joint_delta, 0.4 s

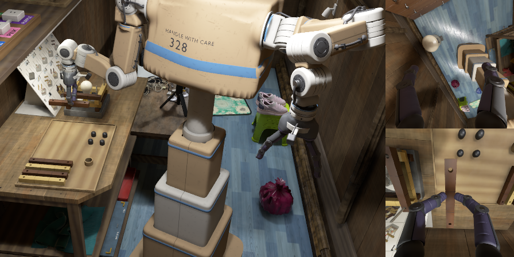R joints 9 0 101 105 -30 -106 -94, 44 -569 161, 2 0 -100, 93 36 2, 13, tips 0 -14 145, 0 16 146. L joints 129 45 -125 92 -84 26 -140, 400 394 467, 0 0 -100, 0 -100 0, 126, tips 0 75 146, 0 -74 147. Torso joints 734. Base. Camera 1243 452 1113, -76 -29 -57, -41 91 7

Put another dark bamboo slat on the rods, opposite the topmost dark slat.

R475618668472514433320487t500524487i500464479 L500500500499500500500500 B500500500
